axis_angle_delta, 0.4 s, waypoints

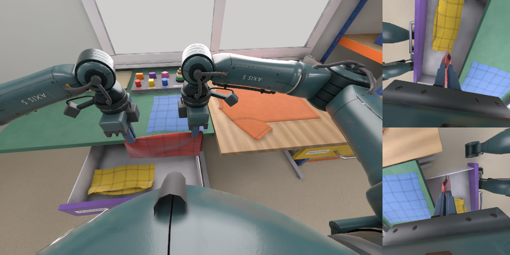R 386 -47 905, 0 0 -100, -100 -1 0, 3. L 385 146 903, 0 1 -100, 100 1 0, 7. Base. Head -6 49. Camera 107 -8 1244, 66 -7 -75, -10 -100 0

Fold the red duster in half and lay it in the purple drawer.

right position: -4.4 2.0 -1.3; rotation: 0.14 0.99 0.08 0.1; gripper: 0.6
left position: -4.4 1.9 -1.2; gripper: 0.7
base: 0.0 0.0 0.0
head: 0.1 0.0
